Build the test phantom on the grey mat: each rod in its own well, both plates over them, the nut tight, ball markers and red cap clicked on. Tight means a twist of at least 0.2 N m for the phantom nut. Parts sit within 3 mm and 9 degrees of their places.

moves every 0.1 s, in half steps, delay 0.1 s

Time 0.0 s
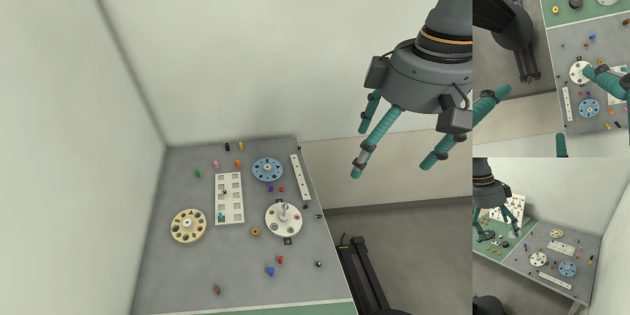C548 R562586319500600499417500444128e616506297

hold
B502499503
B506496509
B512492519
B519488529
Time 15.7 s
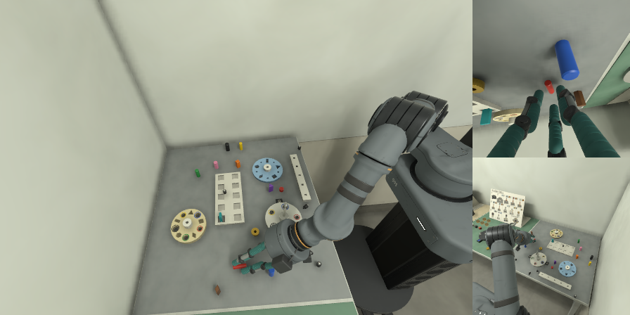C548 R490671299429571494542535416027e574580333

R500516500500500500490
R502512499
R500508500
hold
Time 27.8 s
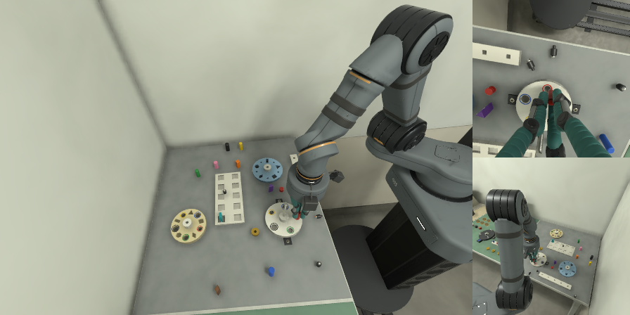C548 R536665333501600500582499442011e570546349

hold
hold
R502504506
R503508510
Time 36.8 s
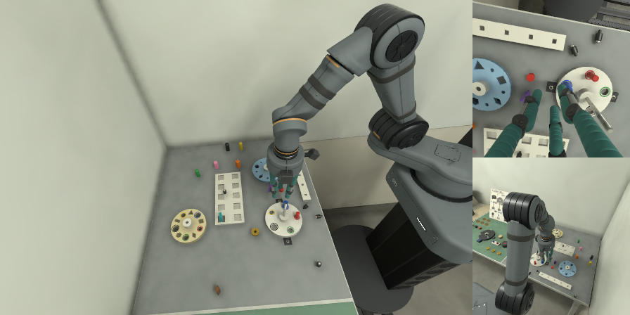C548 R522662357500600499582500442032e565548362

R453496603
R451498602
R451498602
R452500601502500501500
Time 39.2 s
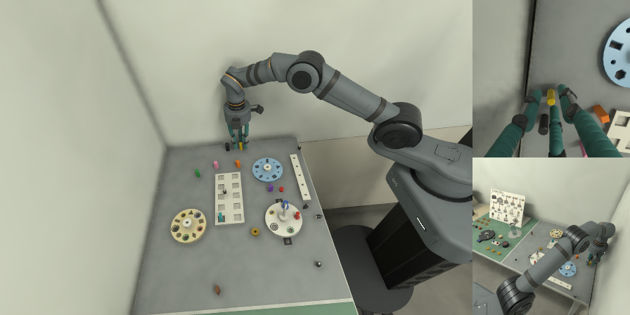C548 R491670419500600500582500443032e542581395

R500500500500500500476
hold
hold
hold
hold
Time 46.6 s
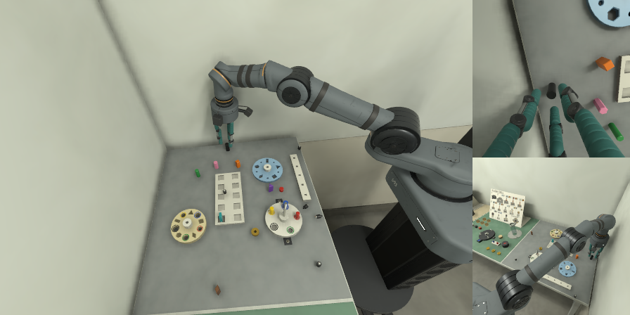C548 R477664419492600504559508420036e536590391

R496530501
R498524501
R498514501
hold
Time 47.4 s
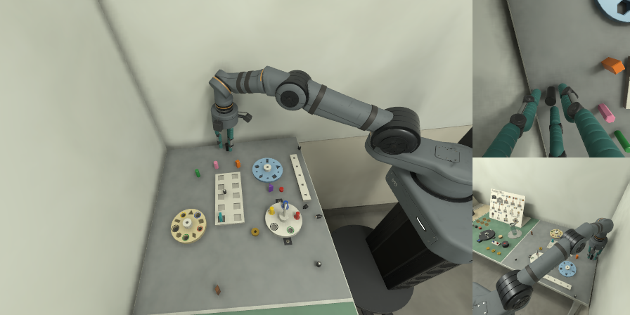C548 R476670419492600504559508420033e535591391

R500502500
hold
hold
hold
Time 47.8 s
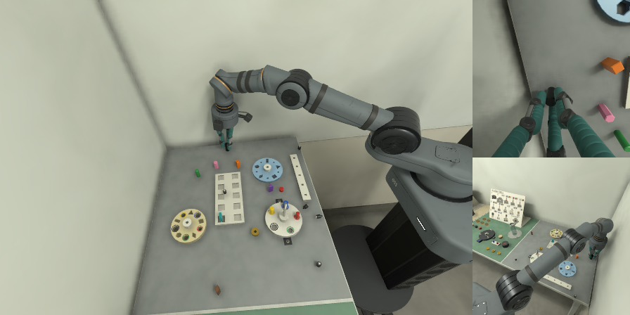C548 R476670419492600504559508420017e535591391

hold
R500498500
R498486494
R495472483
R494468452499500498500
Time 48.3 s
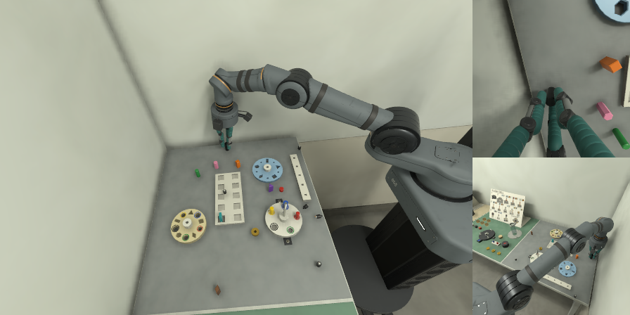C548 R476667418492600504559508420017e535590390

R494472423
R503480403e511438453
R517486401499500498500e520438455
R530490402497500497500
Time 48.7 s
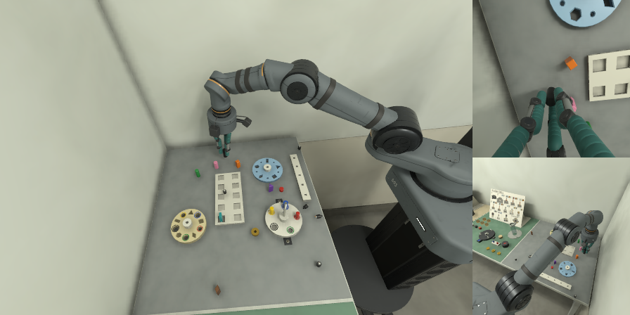C548 R477663399493600505559508420017e538577381

R534494401
R538498403497500497500
R543498404497500497500
R545496406497500497500
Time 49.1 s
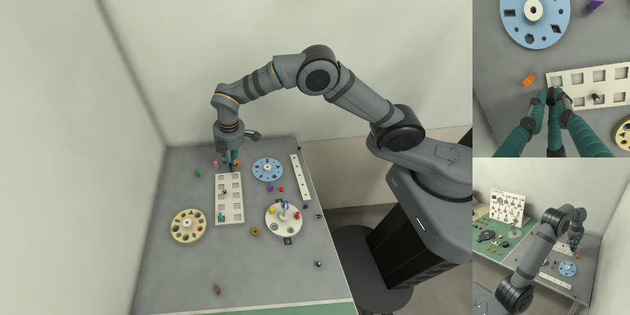C548 R485662378494600503559506420017e544566370

R548498407
R550500408499500496500
R552500408498500494500
R553500410
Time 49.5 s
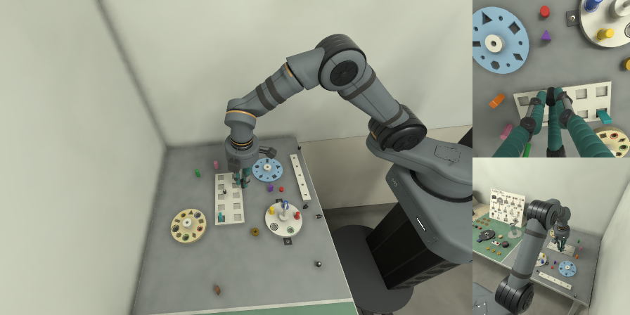C548 R496662359496600503559505420017e550558360

R553500412497500497500
R556502413497500497500
R556502413
R554504415497500497500
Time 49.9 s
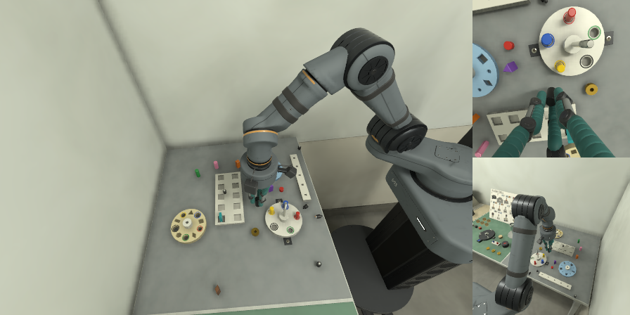C548 R508662340497600502559503419017e556553351

R548506423
R538510443
R523512464499500496500
R510508483
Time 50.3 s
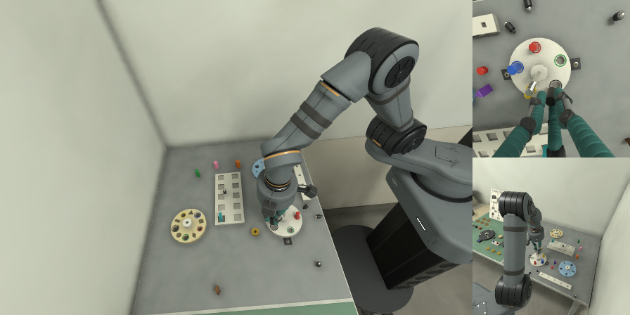C548 R516664328499600501559502419017e558552344

R503504495
hold
hold
R502502499501500504500
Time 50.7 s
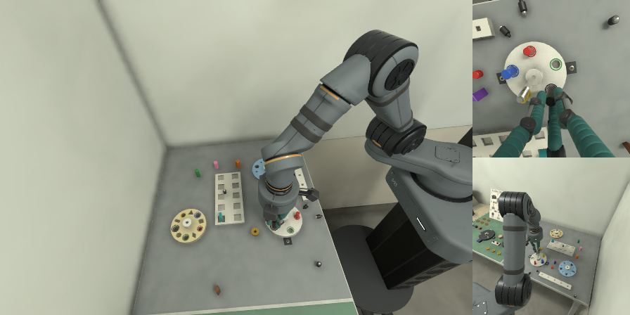C548 R517664327499600500559501419017e558552344

R502506499
R500506500502498506500
R500508500
R500508500501500502500
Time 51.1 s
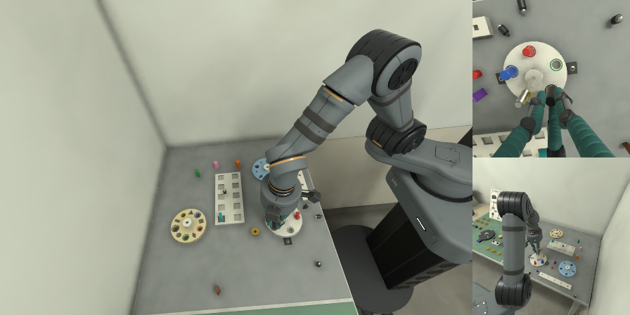C548 R517666327496600502560504420017e559552344

R500510500
R500514500
R500516500
R500512500
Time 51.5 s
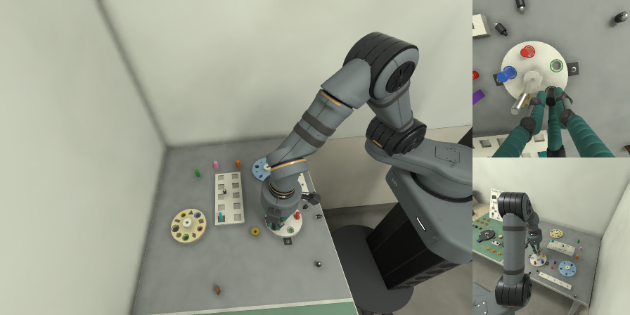C548 R517669327496600502559504420017e558553343

hold
hold
R500502500502500499510
R500502500502500499509
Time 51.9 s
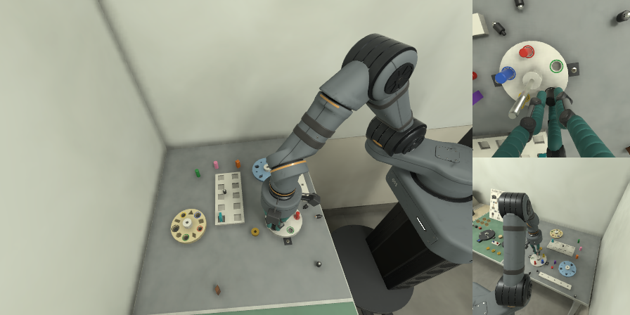C548 R517669327496600502559504420018e557553343

R500502500500500500500
hold
R502496499
R502482499
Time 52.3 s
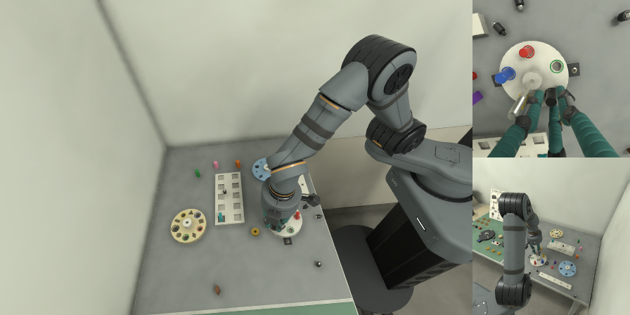C548 R517669327496600502559504420026e557553343

R498468501500500500507
R477470507501500502500
R453478516501500504500
R428488533502500506500
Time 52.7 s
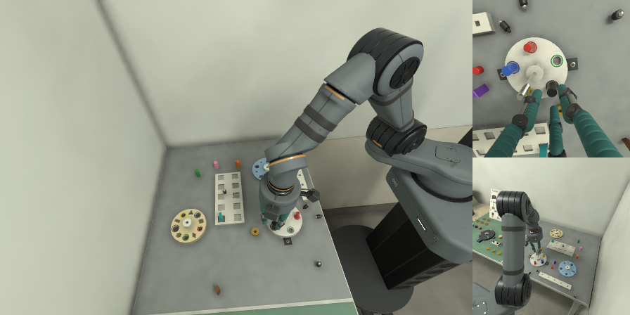C548 R512663328494600502559505420033e558552344

R415492550502500508500
R412494561503500510500
R413496565503500512500
R416498568503500512500
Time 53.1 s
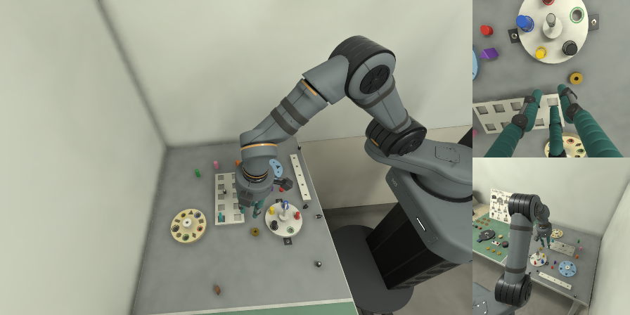C548 R494662340489599504559510420033e550557349

R417498572503500510500
R420500575501500510500
R420500577501500512500
R424500581503500512500
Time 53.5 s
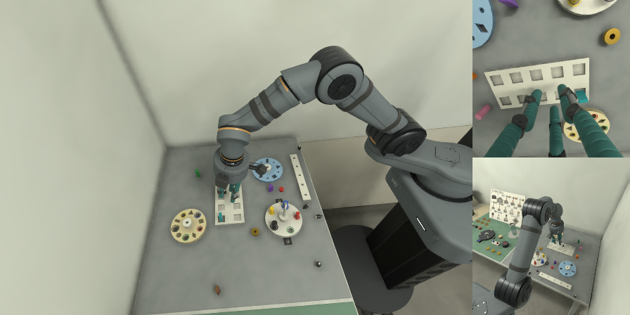C548 R476662355483598504558514420033e542564356

R425500580503500512500
R425502580503500512500
R425502580503500512500
R429504577503500512500
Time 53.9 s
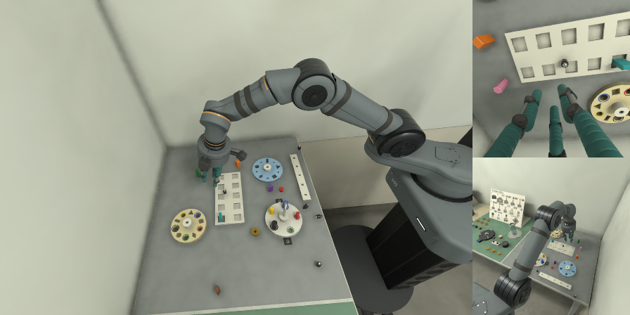C548 R460662373476597506557519420033e534574364

R435508569503500510500
R449510554502500508500
R464512535502500508500
R480508516
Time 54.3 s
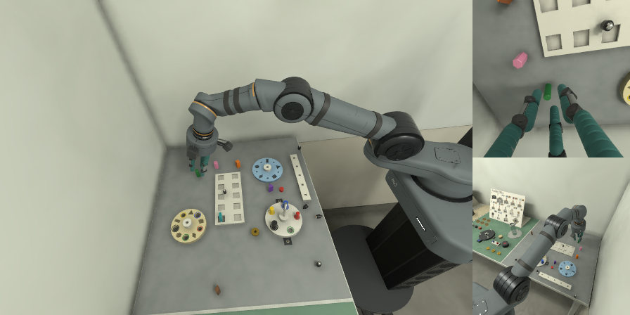C548 R450664384472596507556522421033e528586369

hold
hold
hold
R496516501
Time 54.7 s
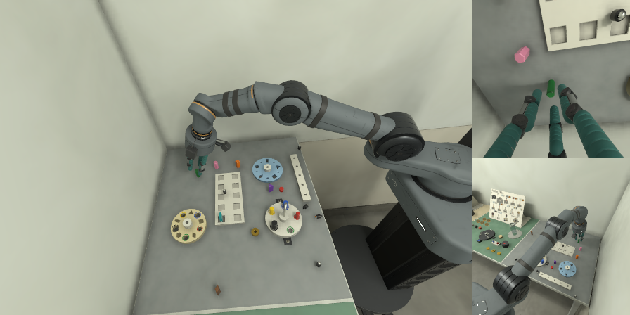C548 R449664385470595507556524421033e528587369

R494530502
R492532502
R493522504
R496510501
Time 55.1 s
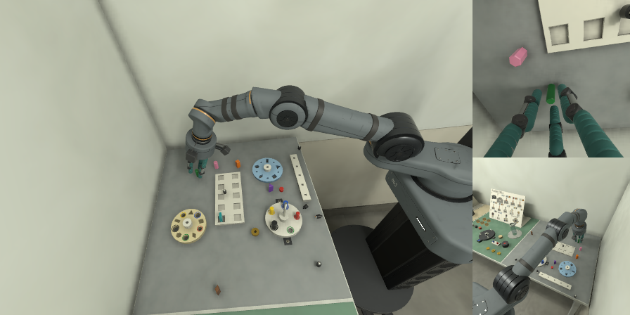C548 R447670385470595507556524421033e527591369

R500504500
hold
R500500500500500500475
hold
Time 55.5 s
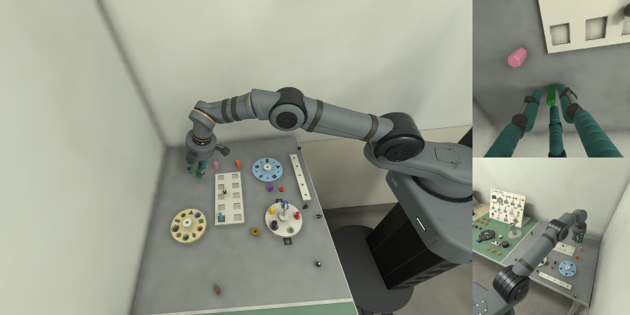C548 R447671385470595507556524421032e527591369

R500500500
hold
hold
hold
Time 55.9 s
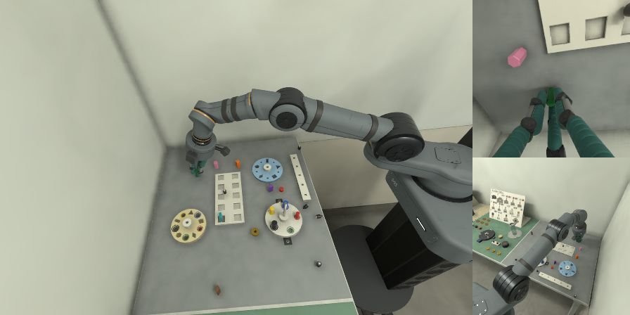C548 R447671385470595507556524421014e527592369

hold
hold
R500496500
R504482499
R512466497499500498500
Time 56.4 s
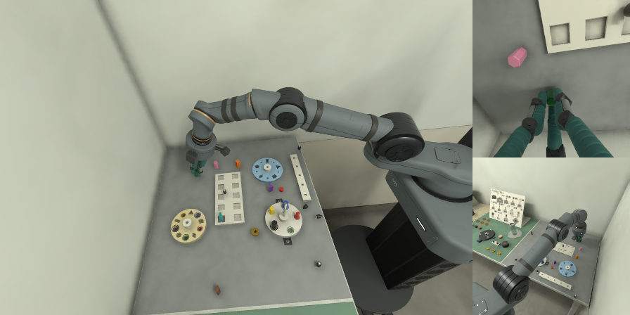C548 R447670385470595507556524421014e527590369

R538462487498500494500
R565466479498500494500e543420504
R586476473498500492500
R598486471497500490500
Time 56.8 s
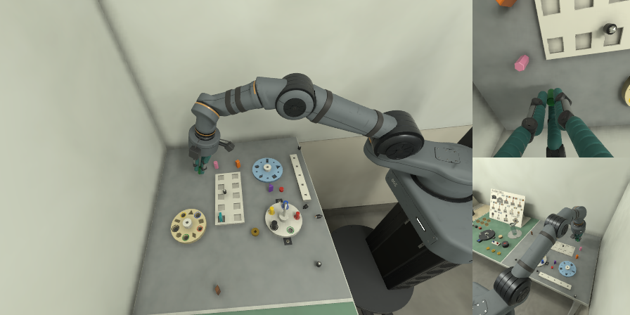C548 R457663382472596507556522421014e535575369

R601496468497500490500
R601500466497500490500
R601504466497500488500
R599508469497500488500
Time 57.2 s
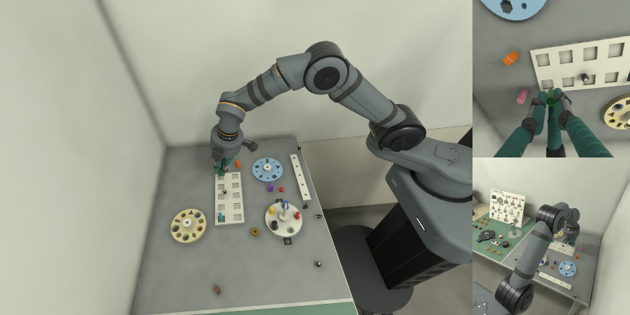C548 R478661376477597506558518420014e548561368

R593516469497500488500
R582522474497500490500
R555530482498500492500
R530532489
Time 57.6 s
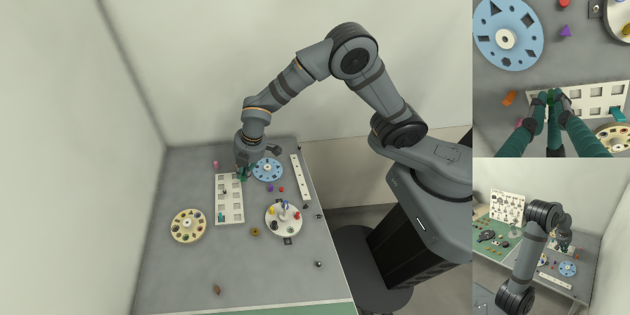C548 R497665370483598505559514420014e555556367

R511522495
R502506499498500499500
hold
hold
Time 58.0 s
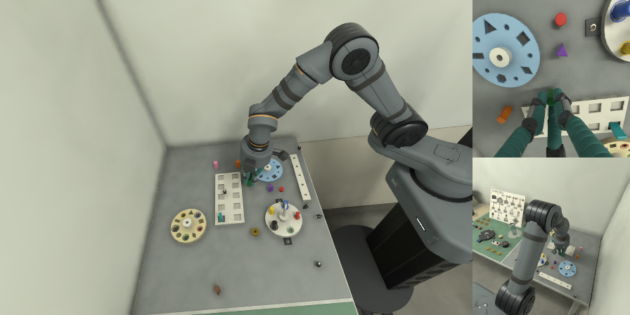C548 R499668370485599503559512420014e555556367

R498502501499500498500
R498502499501500496500
R498502499501500496500
R498504501499500496500
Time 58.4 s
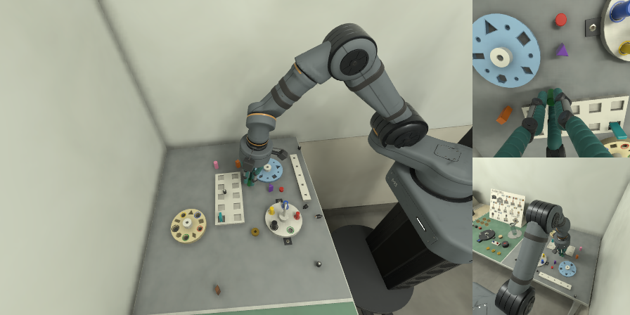C548 R499669369487599503559510420014e553557367

R498502501499500496500
R500502500499500496500
R498502501499500496500
R499502502499500496500
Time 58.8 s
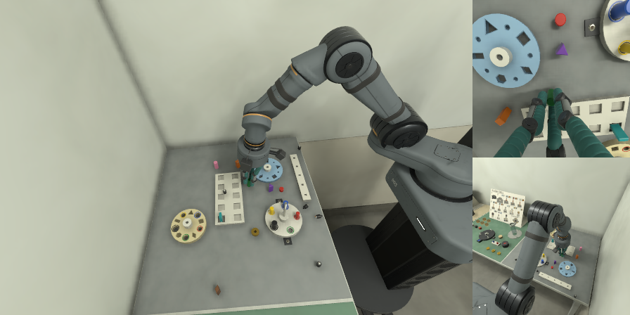C548 R499669369490599502559508420014e552558367

R499502502498500494500
R498502501
R498504499499500496500
R498504501499500496500
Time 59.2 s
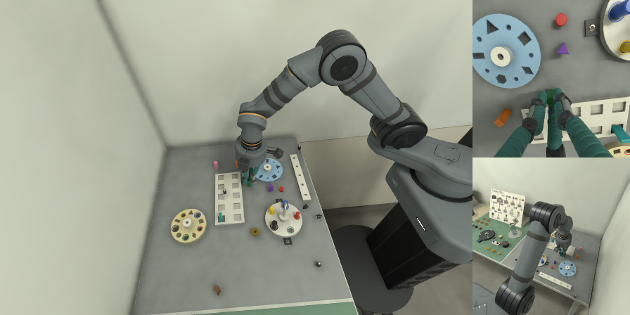C548 R498670370493600501559505420014e550560367

R498502501499500496500
R500502500499500496500
R500502500499500496500
R498502501500500494500
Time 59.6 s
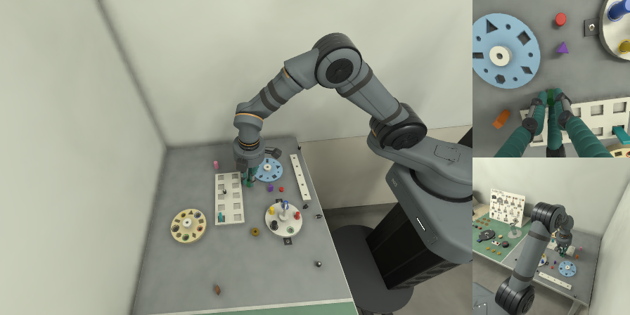C548 R498670370496600500560503420014e548561368

R498502501
R498502501499500496500
hold
hold
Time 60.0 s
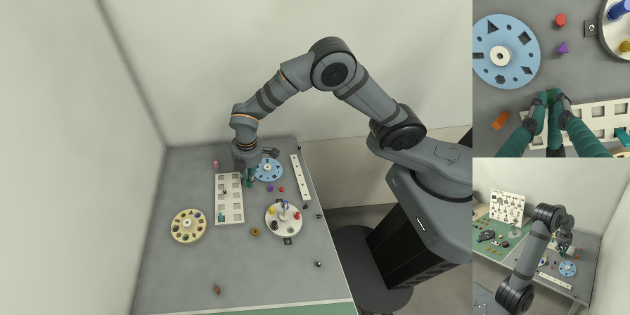C548 R498671370500600500560500420014e546563368

R500502500
hold
R500500500500500500510
R500500500500500500509
hold
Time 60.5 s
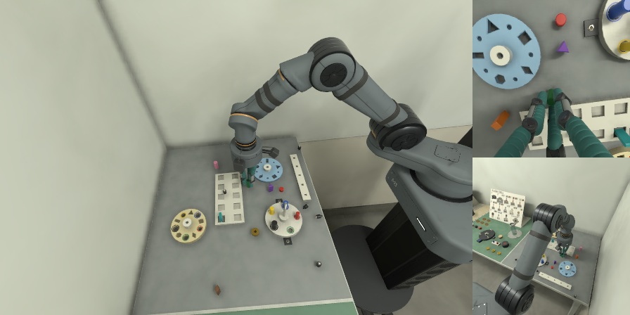C548 R498671370500600500560500420018e546563368

hold
R500498500
R500486500
R500472500500500500510
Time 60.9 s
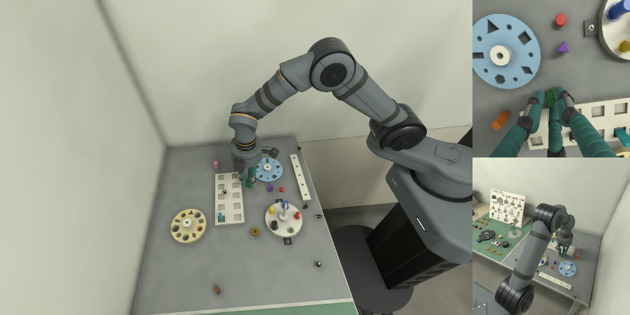C548 R498670370500600500560500420023e547562368

R500468500
R498472501
R498484501
hold
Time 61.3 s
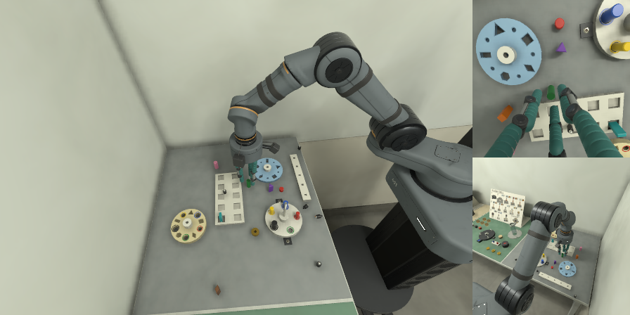C548 R498664370499600500560500420033e549560367

hold
R500516500
R500532500
R501534502
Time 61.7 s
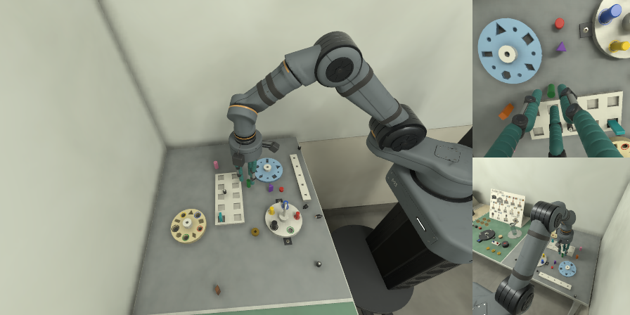C548 R498666370500600500560500420033e547561367

R501524502
R502512499
hold
hold
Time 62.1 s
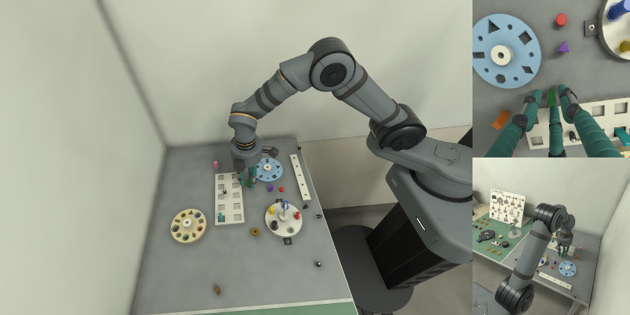C548 R498671370500600500560500420033e546563367

R500500500500500500476
hold
hold
hold
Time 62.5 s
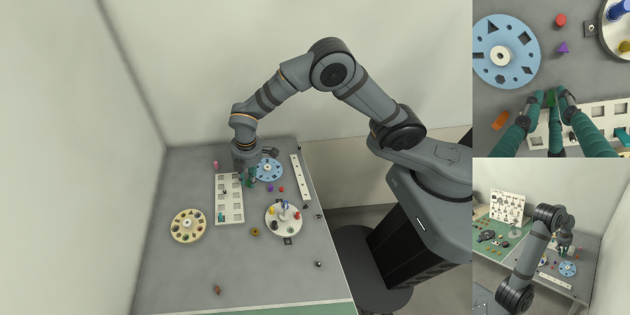C548 R498671370500600500560500420019e546563367

hold
hold
hold
hold
R500496500
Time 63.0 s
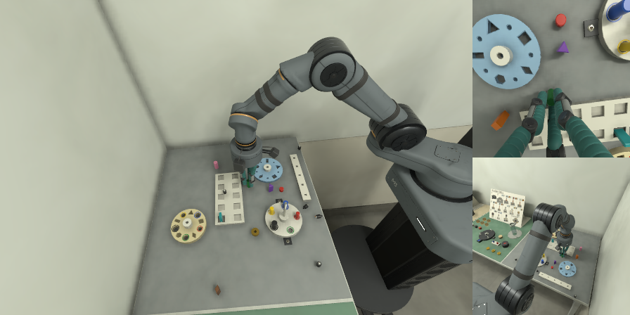C548 R498671370500600500560500420014e546563367

R500476500
R501452496
R503436476
R507434452
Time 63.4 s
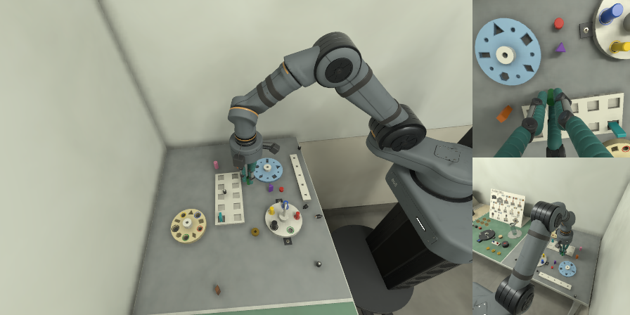C548 R498662368499600500560500420014e550558366

R511450422
R513468402
R519482392e514488448
R525490393
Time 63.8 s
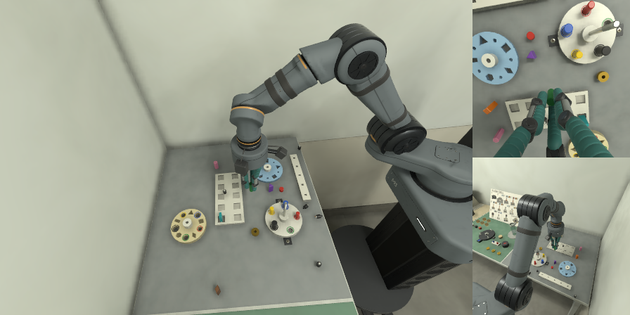C548 R501654349499600501560501420014e554553356

R537496398
R546502401
R564510413
R578516431
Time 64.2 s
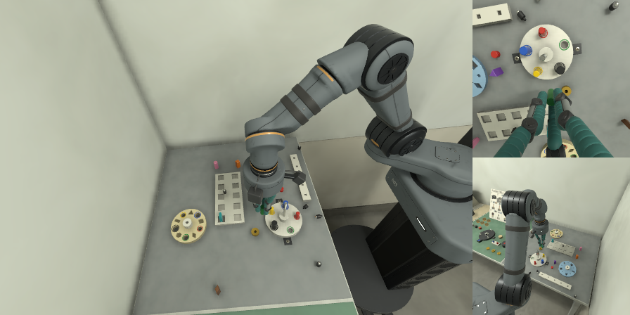C548 R512654328499600501560501420014e560550346

R584528461
R581540485
R556542500
R530538504
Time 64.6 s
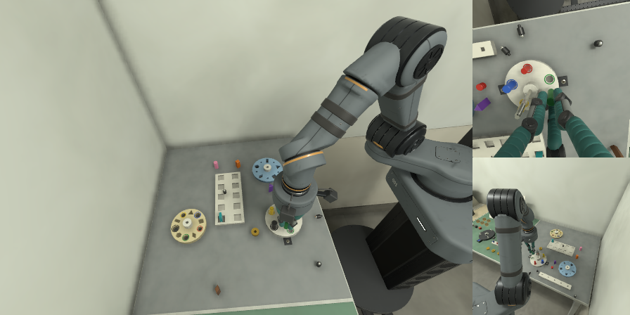C548 R528662323499600501560501420014e566548343

R511524503
R502508501
hold
hold
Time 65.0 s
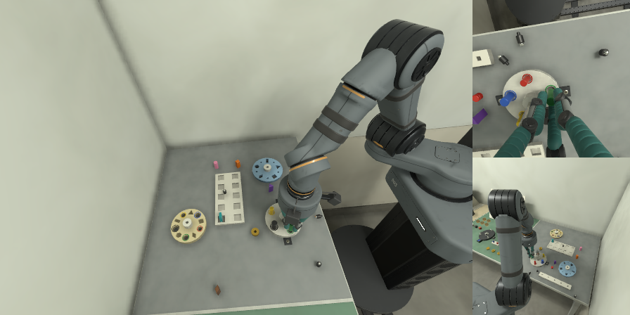C548 R529665324500600500560500420014e565548343

R501506502
R501512502
R500514500
R500512500
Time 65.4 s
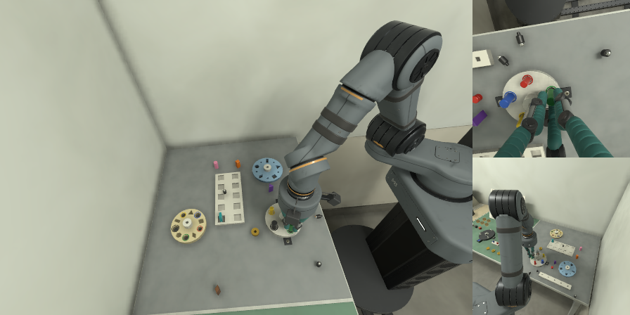C548 R529667324500600500560500420014e564549343

R500514500
R500514500
R500510500
R500504500
